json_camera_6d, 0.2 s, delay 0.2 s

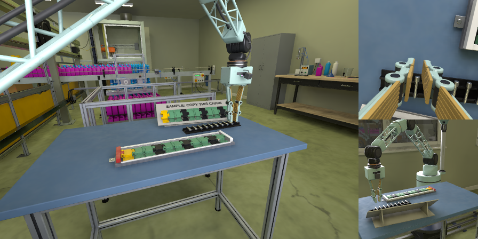R 268 -14 843, 1 96 29, -95 10 -29, 16. Camera 324, -3 -95 -31
{"arm": {"position": [0.268, -0.014, 0.843], "rotation": [0.310, 0.269, -0.912, -0.951, 0.099, -0.294], "gripper": 0.016}}

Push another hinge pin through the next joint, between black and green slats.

{"arm": {"position": [0.286, -0.013, 0.876], "rotation": [0.319, 0.282, -0.905, -0.947, 0.125, -0.294], "gripper": 0.016}}
